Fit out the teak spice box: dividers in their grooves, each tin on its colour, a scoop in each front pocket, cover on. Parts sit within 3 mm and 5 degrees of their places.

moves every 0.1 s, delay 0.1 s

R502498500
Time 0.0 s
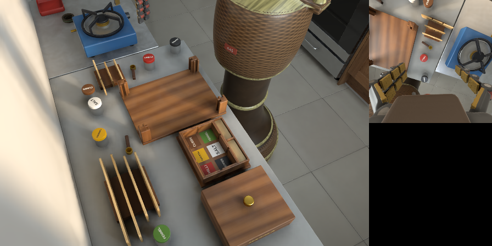C555 R454669486501600500428501569132e525524503

B501503500
B504513500
B508525500
B512536500
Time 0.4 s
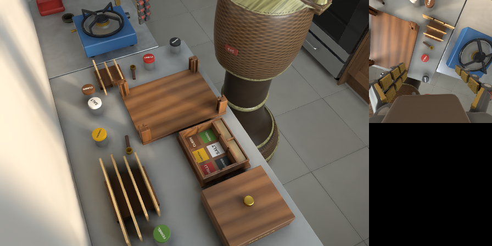C555 R455669484501600499428501569132e527524501

B515546499
B518553499
B519557500
B519559500
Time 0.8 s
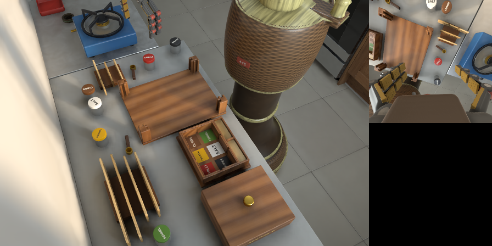C555 R467669463501600500428500569132e536524483

R500499503 B519558499
B518554499
B515548500
B512539500
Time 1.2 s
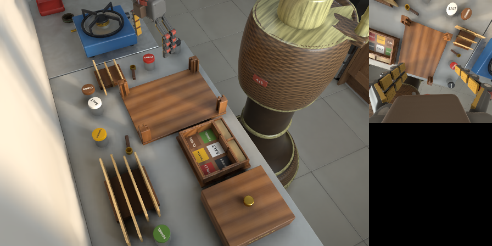C555 R479669441501600500428500570132e548524460

B509528500
B505515500
hold
hold
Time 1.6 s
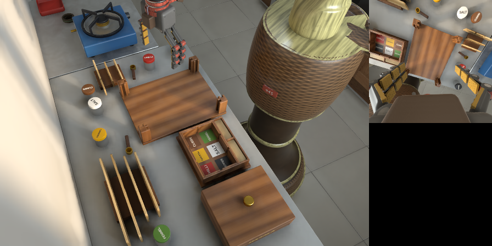C555 R484669431500600500428500569132e555524448

hold
hold
hold
R496501502500505500460
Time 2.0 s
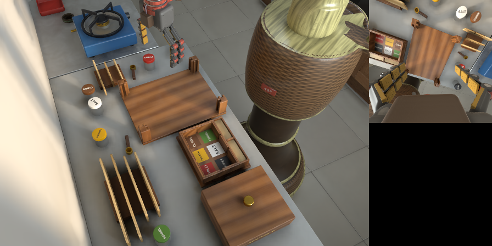C555 R483669432501600500428501569132e555524448

R487505507500512500460
R475510513500520500460
R466514517500527501500
R461516520500531501500
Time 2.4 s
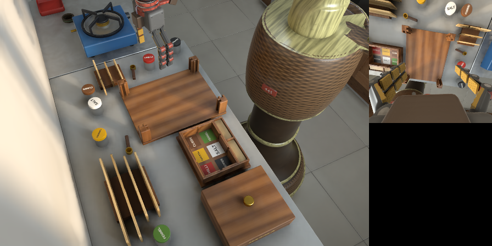C555 R475673435501600500446501584132e549527449

R461517520500532501500
R462517520500532501460
R462516520501532502460
R461515519501532502460
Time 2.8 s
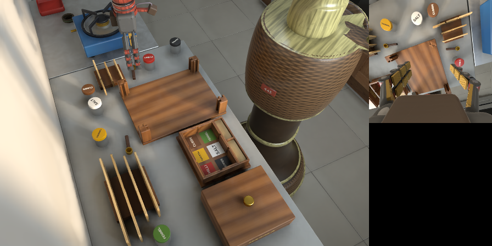C555 R457681444501600499492501600106e535538452

R461516519500532501460
R461517520500532501460
R460518520501532501460
R461519519501532502460
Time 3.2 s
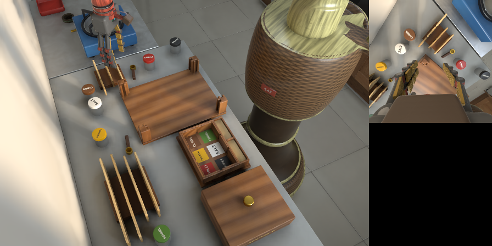C555 R439689453501600500540500592069e522550456

R463520518500533502460
R466523517500532502467
R468526516500531501500
R477527512500526501500
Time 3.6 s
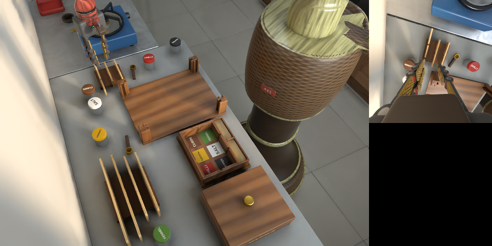C555 R423700461501600500579499562033e510567460

R486526507501520502500
R495519503501511502500
R500512500
R502505499
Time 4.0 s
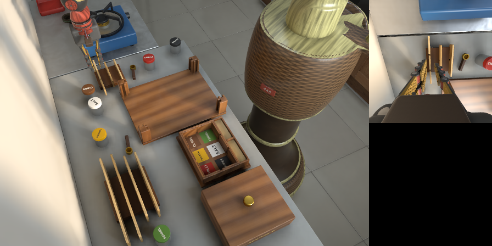C555 R417710464501600500591499541022e504580462

R502501500
R501498500
hold
hold
hold
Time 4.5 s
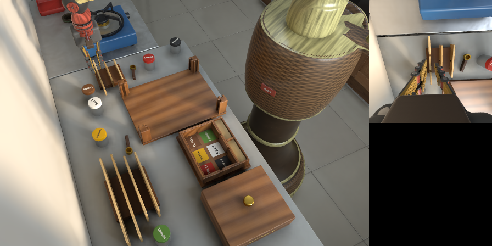C555 R417712464500600500591500541022e504581462

R502497500
R503496500
R503496500
hold
hold
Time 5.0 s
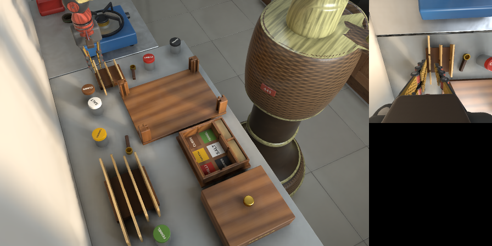C555 R417711464500600500591500541022e504580462

R501498500500501500500
R502501499
R502506498
R503512498500501500500
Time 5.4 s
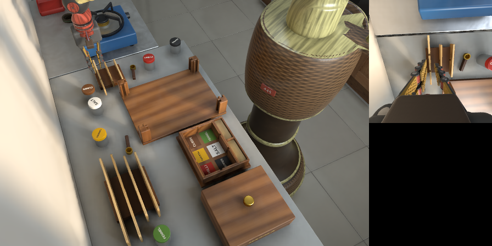C555 R417712463500600500592500540022e504581462

R502516498
R502517499
R501516499
R501511500
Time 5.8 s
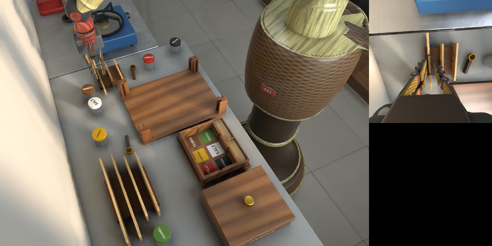C555 R418720463501600501592499539022e502586462

R502506500
hold
R502498500
hold
hold
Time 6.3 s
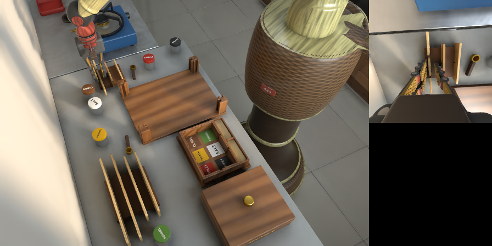C555 R418723463500600500592500539022e502589462

R500499501
R499500501500500500478
hold
hold
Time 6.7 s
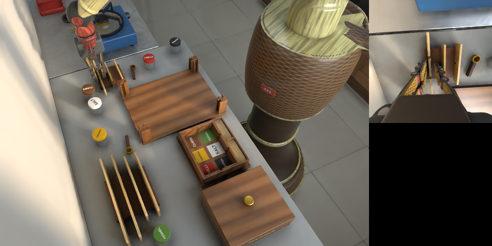C555 R417724463500600500592499539022e501590462

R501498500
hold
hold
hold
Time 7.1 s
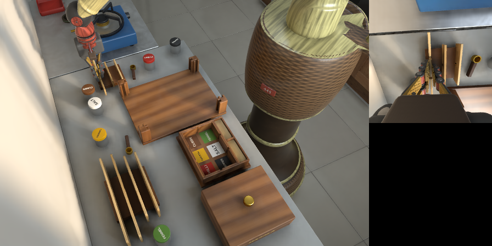C555 R417724463500600500592500539006e501590462

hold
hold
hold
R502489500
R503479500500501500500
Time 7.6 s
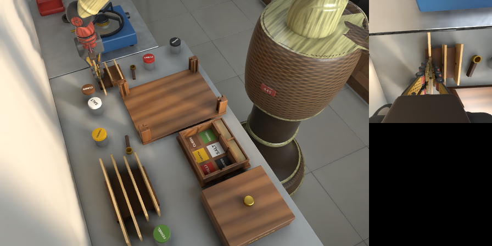C555 R417724463500600500592500539005e501590462

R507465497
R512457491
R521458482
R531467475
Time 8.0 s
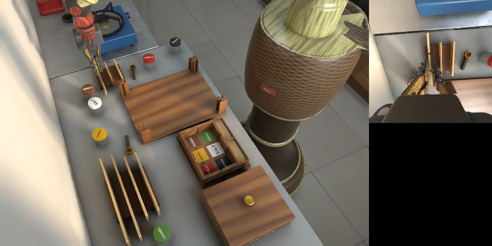C555 R419711461499600500592501538006e505578461

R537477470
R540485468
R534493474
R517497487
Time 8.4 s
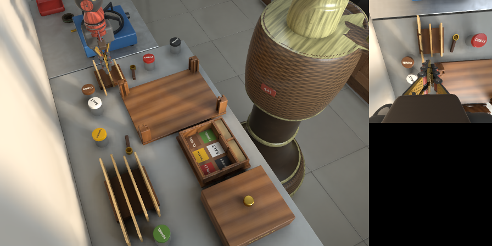C555 R434701449499600501592500539000e514562454

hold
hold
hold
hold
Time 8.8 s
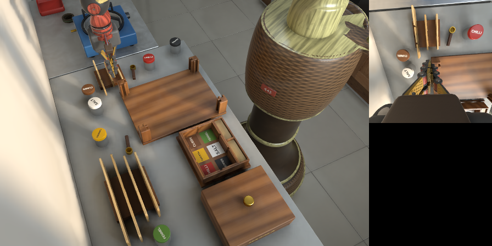C555 R438701446500600501592500539000e516560452

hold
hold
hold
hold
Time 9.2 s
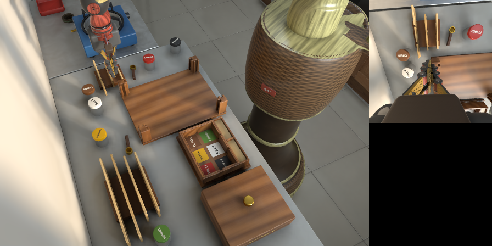C555 R438700445500600501592500539000e516560452

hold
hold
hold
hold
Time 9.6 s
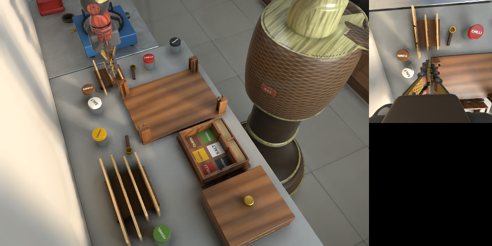C555 R438701445500600500592500539000e516560452

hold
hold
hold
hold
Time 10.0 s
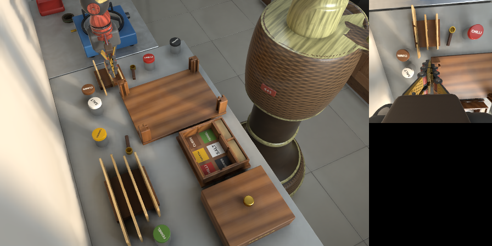C555 R438701445500600501592500539000e516560452

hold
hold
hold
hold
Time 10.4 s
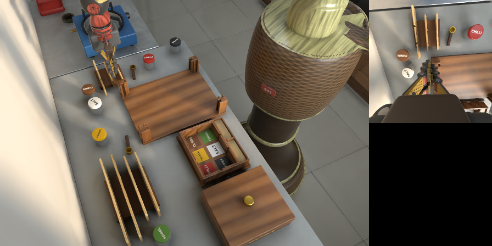C555 R438701445500600501592500539000e516560452

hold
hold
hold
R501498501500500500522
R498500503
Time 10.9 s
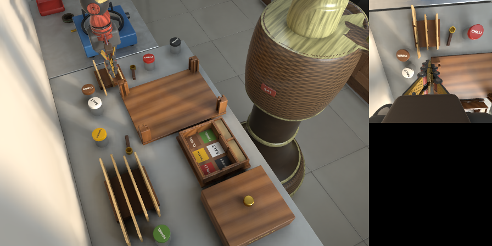C555 R438701445500600501592500539000e516560452

R495503506
R489507511
R483509515
R480512518
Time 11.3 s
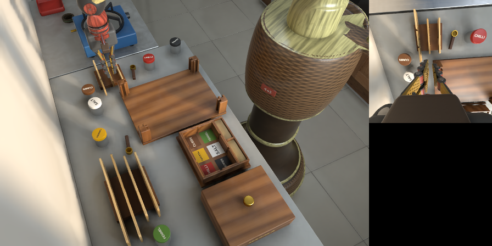C555 R434703449501600500592499539015e514563454

R478513520500500501500
R478513520
R479512519
R482509516
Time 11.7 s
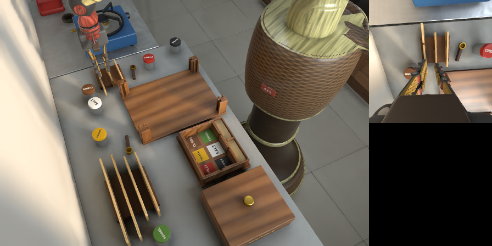C555 R425709457501600500592499539022e507574458

R486508513
R490504510
R495502506
R499500502
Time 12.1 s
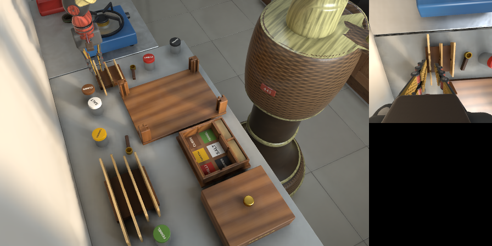C555 R417714463500600500592499539022e504582462

hold
R501497500
hold
hold
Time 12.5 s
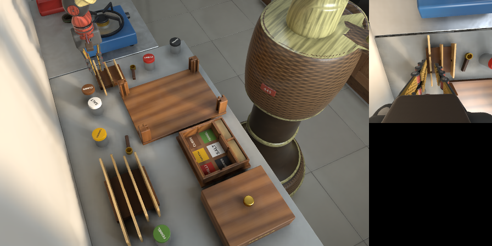C555 R417714463500600500592500539022e503583462

hold
R502503499
R502509498
R502515499
R501518500
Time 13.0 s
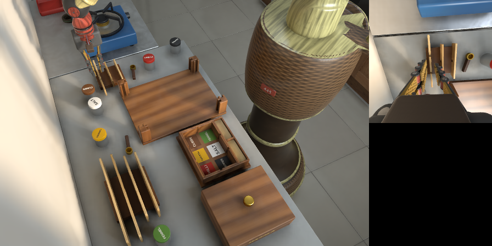C555 R417716463500600500592500539022e503585462

R502515500
R502509500
R501502500
hold
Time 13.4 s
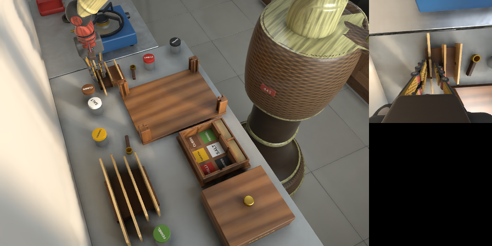C555 R417723463500600500592500539022e502590462

hold
R502498499499499500478
R501499499
hold
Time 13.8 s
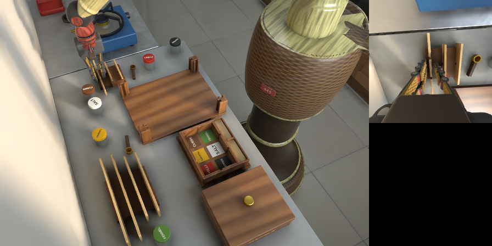C555 R417724463500600500592500539022e501590462

hold
R502498500
hold
hold
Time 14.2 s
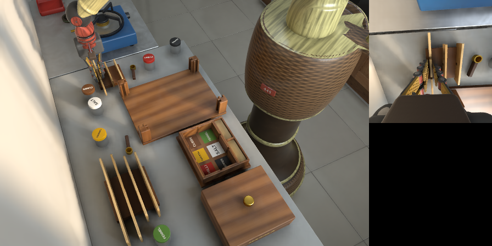C555 R417724463500600500592500539009e501591462

hold
R501489500
R502479499
R506465496
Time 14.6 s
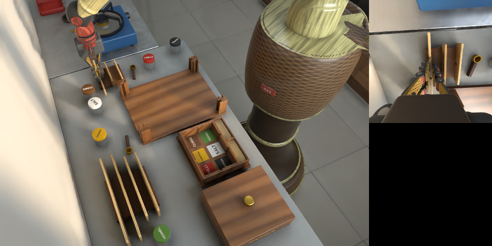C555 R417723463500600500592500540005e502590462

R512457492
R522458484
R532466476
R538477470
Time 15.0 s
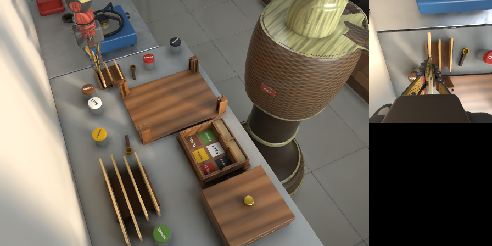C555 R422707459499600499592501539005e507574460

R540486467
R542493467
R542496467
R543498467
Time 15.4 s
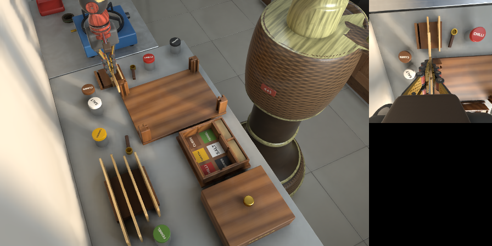C555 R438700445499600500592501539005e517560452

R542498467
R542498467
R542498467
R542499467
